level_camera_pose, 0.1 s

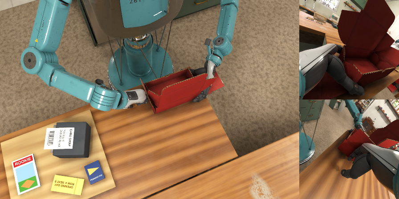R -54 897 334, 2 100 1, 94 -2 35, 24, tips 15 21 124, 15 77 126, 6 44 74. L 153 910 417, -88 37 -30, -31 3 95, 96, tips 15 24 115, 21 -119 116, 4 -112 122. Base. Camera 930, -1 93 37, 100 1 0
R486724334502600501594498535024t500500500i500500500m500500500 L538727354412537470469503595096t500500500i500500500m500500500 B500500500

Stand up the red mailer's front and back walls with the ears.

R486724333501600501594498535022i501497499m500499500 L537727354412537470469503595096t498501500i500504502m500503501
